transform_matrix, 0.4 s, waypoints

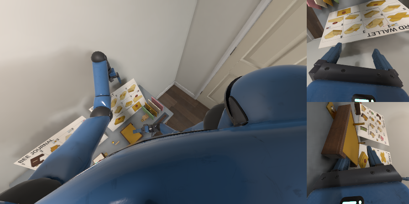R 313 55 45, 20 97 -15, -7 16 98, 54. L 642 81 337, 0 0 -100, 0 100 0, 94. Base. Camera 90 -23 951, 43 -17 -89, -37 -93 0
right matrix: -0.977 -0.071 0.199 0.313 0.185 0.163 0.969 0.055 -0.101 0.984 -0.147 0.045; gripper: 0.054
left matrix: -1.000 0.000 -0.001 0.642 0.000 1.000 0.000 0.081 0.001 0.000 -1.000 0.337; gripper: 0.094
base: 0.000 0.000 0.000

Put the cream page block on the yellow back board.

right matrix: -0.977 -0.071 0.199 0.315 0.185 0.164 0.969 0.043 -0.102 0.984 -0.147 0.045; gripper: 0.053
left matrix: -1.000 0.000 0.000 0.642 0.000 1.000 0.000 0.080 0.000 0.000 -1.000 0.337
